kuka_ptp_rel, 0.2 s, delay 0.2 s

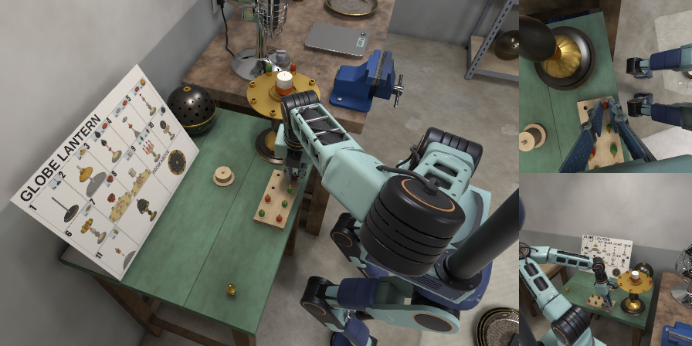R joints -87 60 -93 140 63 61 28, 330 26 44, 4 -17 -98, -97 -23 0, 15. Torso joints 255. Camera 136 575 799, 29 -54 -79, -88 -48 0

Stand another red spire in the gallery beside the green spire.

PTP_REL {A1 -2.20, A2 -0.67, A3 -6.74, A4 -2.02, A5 -5.44, A6 4.46, A7 0.95}
GRIP(10.0)
